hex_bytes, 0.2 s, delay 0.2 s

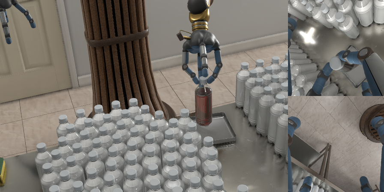R -647 817 1829, 0 100 0, 96 0 29, 195, tips 0 -110 179, 109 0 179, 0 109 179, -109 0 179. L 146 898 1454, -1 75 -67, -100 0 2, 23, tips 0 21 178, 117 0 177, 0 -21 178, -116 0 177. Camera 1144, -4 55 84, 100 8 0

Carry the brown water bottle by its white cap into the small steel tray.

7FF8067FE8008008000008008008008008008008008008008008008007A778F81B800800800F57800800800800800800800800800800800800
